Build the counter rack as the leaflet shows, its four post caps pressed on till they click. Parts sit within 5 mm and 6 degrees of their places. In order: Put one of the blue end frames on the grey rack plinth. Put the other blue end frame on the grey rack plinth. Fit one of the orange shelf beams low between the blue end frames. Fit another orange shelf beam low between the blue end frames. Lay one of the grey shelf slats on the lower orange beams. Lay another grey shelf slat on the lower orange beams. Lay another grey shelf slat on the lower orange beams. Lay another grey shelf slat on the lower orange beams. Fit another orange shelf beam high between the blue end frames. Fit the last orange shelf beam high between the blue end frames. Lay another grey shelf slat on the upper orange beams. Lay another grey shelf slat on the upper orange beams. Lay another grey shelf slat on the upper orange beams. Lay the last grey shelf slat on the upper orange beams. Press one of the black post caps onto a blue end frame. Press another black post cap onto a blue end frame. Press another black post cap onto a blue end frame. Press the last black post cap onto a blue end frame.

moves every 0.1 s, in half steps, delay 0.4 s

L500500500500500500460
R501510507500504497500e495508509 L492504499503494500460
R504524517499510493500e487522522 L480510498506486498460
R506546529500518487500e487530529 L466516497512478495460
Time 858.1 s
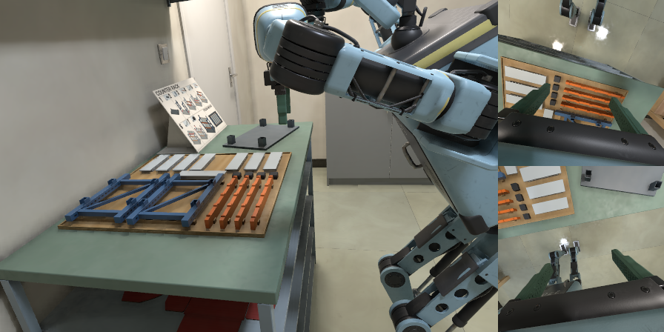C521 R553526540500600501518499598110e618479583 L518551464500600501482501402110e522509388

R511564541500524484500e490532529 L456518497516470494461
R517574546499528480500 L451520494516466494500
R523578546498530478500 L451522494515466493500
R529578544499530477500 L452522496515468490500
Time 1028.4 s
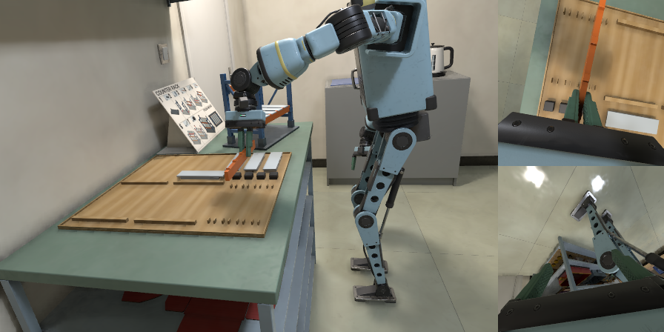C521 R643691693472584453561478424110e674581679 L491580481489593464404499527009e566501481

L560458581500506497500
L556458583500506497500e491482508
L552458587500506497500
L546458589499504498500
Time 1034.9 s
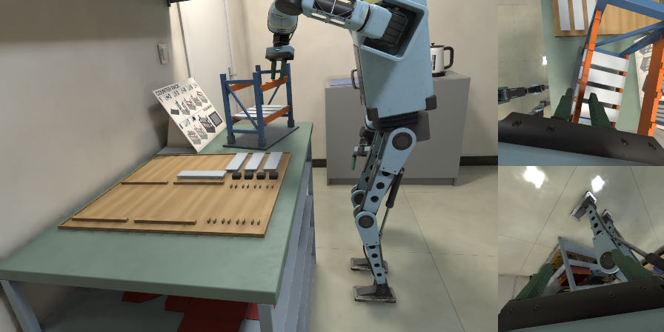C521 R643691693472584453561478424110e674581680 L525541605480593468415499552044e538470549

L507508396502526496500
L498514398502526496500
L489518400502526496500
L479524403500528497500e551538395
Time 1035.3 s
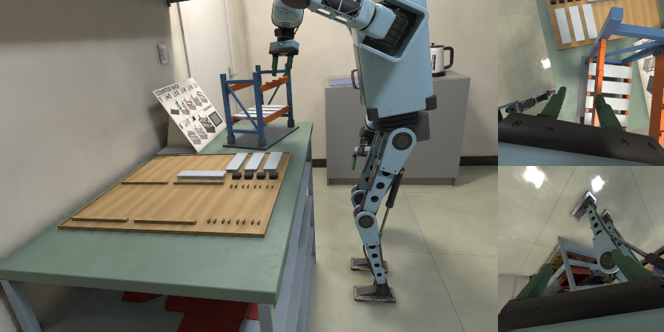C521 R643691693472584453561478424110e674581680 L528538587478594474424500565054e542469527

L470530408500528497500e554542405
L459536414500526497500e553548417
L449542420500526497500e547550432
L441544427502528499500e541542450
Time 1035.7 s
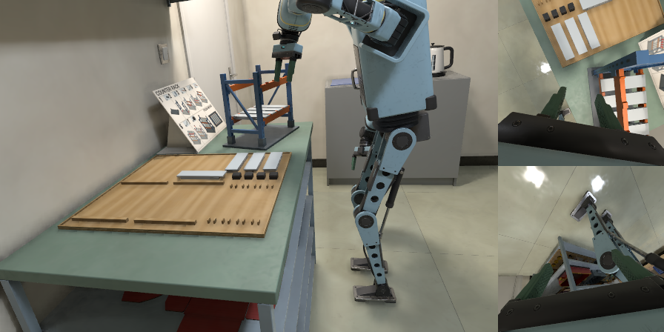C521 R643691693472584453561478424110e674581680 L526543565476595480439501580054e552477501

L435548432502528499500
L432546437501526502500
L432550440501526502500
L430550441501528502500
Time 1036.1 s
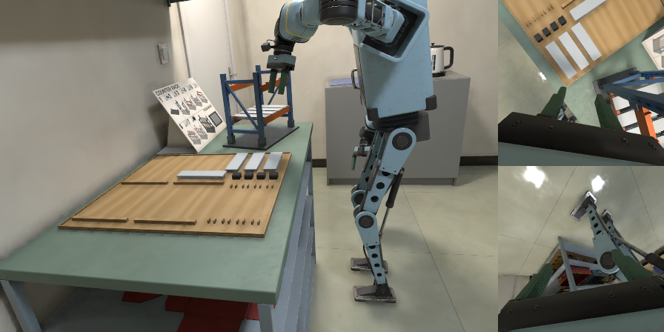C521 R643691693472584453561478424110e674581680 L516552547474596486457501590054e562487486

L427548441501528502500
L427548441500526503500
L428550442501526504500e490510506
L430550444501528504500
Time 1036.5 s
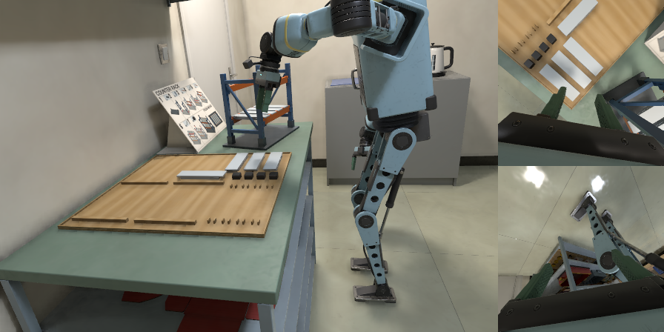C521 R643691693472584453561478424110e674581680 L501562533472596493476500597054e567494481

L428548442501528504500
L428548442501526504500
L427548444501528504500
L427550447501528504500
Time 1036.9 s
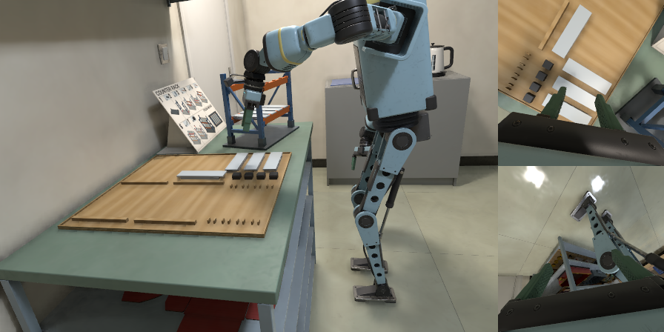C521 R643691693472584453561478424110e674581680 L488572521470595498494500600054e566496482

L431550451499524506500
L446552470501516504500
L463548490501508504500
L480530501
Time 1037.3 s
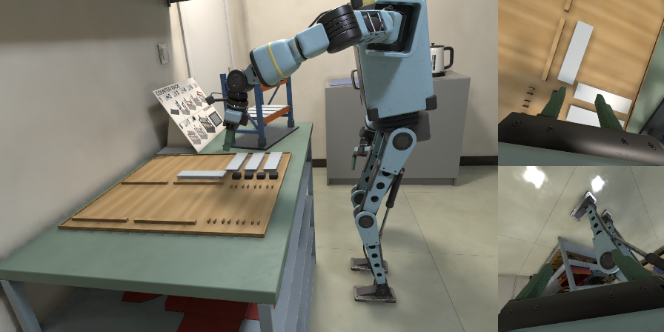C521 R643691693472584453561478424110e674581679 L473583507469595505515500599054e560501486

hold
hold
hold
hold
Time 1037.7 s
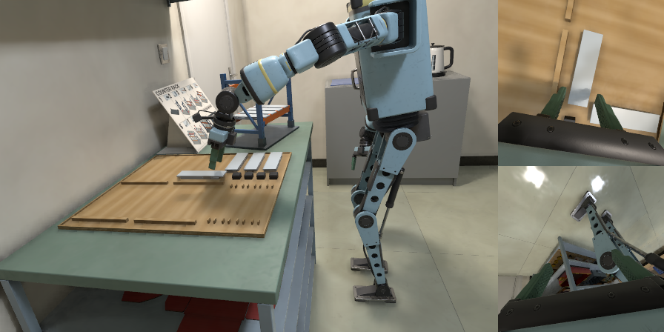C521 R643691693472584453561478424110e674581679 L463594501467594508525500597054e552510495

hold
L498510501
L498518501502500499500
L497522503
L494520502
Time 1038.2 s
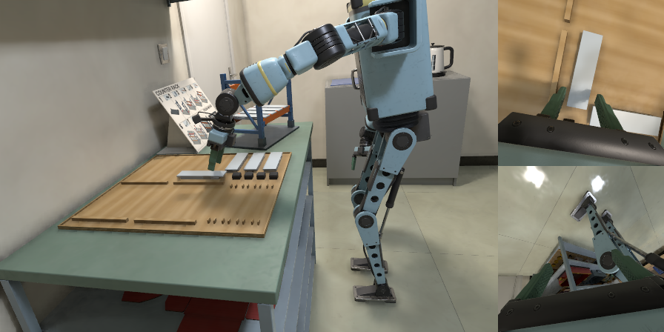C521 R643691693472584453561478424110e674581679 L463594501467594508525500597054e551511496

L494520502
L491520502
L493520504
L494518502
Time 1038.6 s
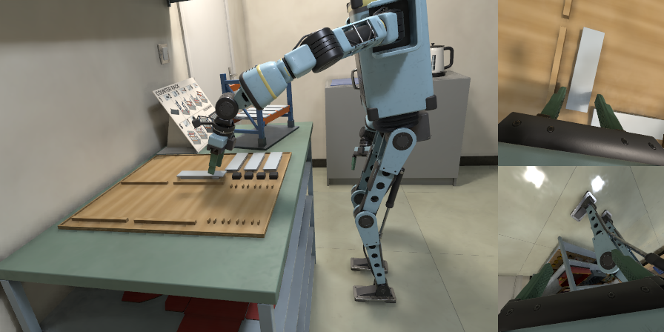C521 R643691693472584453561478424110e674581679 L462598501467594509525500597054e549514498

hold
hold
L500502500500500500460
L500502500500500500460
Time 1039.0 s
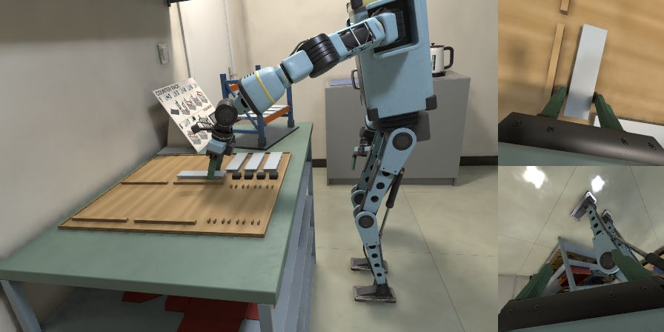C521 R643691693472584453561478424110e674581679 L460603502467594509525500597054e548518501

L500502500500500500460
L500502503500500500490
L500502503500500500490
L500502500502500499490
